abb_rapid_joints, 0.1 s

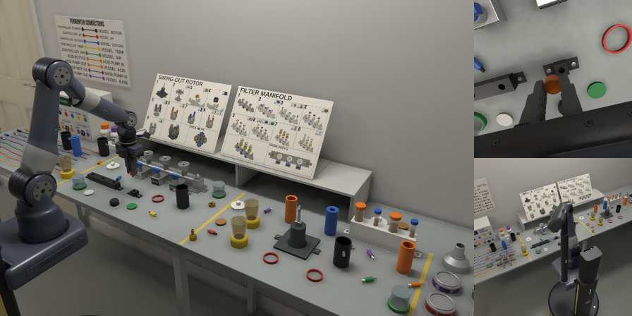R joints 3 28 98 0 53 -3, 457 -19 103, 0 0 -100, 1 -100 0, 20. Torso joints 511. Base. Camera -536 -1184 853, 75 50 -43, 55 -84 -1
MoveAbsJ [2.9,28.3,98.4,0.2,53.4,-3.5], vmax, fine, tool0;
g_MoveTo 20.4;
Set_torso [511.3];
Set_base [0.0,0.0,0.0];

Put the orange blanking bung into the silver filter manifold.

MoveAbsJ [-0.9,29.6,90.8,0.3,59.9,0.3], vmax, fine, tool0;
g_MoveTo 10.5;
